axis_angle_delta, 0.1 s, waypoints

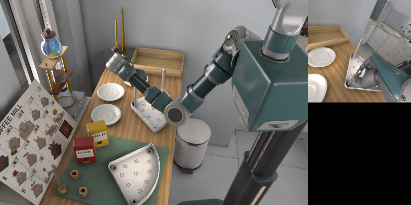R 398 -434 167, 7 -25 -97, -97 -24 -1, 3, tips 17 34 124, 16 59 125, 7 45 63, -10 43 56, -22 42 51. Base. Camera 463 564 993, -12 -72 -69, -99 11 5

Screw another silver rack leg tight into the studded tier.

position: 0.0 0.0 0.0; rotation: -0.15 0.69 0.71 0.1; gripper: 0.0; thumb: -0.2 1.5 -0.5; index: 0.2 -1.3 -0.4; middle: 0.0 0.0 0.1; ring: 0.0 -0.1 0.0; little: 0.1 0.0 0.0
base: 0.0 0.0 0.0
